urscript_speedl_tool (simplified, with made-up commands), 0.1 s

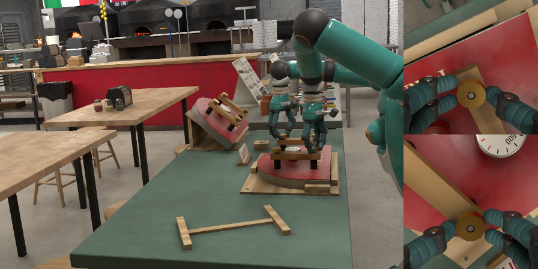R 264 413 1704, 0 100 0, -86 0 -52, 27, tips 0 -23 146, 12 22 147, -12 22 147. L 331 413 1493, 0 100 0, -67 0 -74, 28, tips 0 23 145, 12 -22 146, -12 -22 146. Base. Camera 522, -2 22 97, 100 8 0

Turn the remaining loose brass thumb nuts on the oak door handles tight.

right: speedl(in_tool([0.000, 0.000, 0.000, 0.00, 0.00, 0.00]), a=5)
right: rq_move(218)
right: set_thumb([0.000, -0.017, 0.000])
right: set_index([0.000, -0.015, 0.000])
right: set_middle([0.000, -0.013, 0.000])
left: speedl(in_tool([0.000, 0.000, 0.000, 0.00, 0.00, 0.00]), a=5)
left: rq_move(208)
left: set_thumb([0.000, 0.050, 0.000])
left: set_index([0.000, 0.011, 0.000])
left: set_middle([0.000, 0.013, -0.002])
set_base([0.000, 0.000, 0.00])
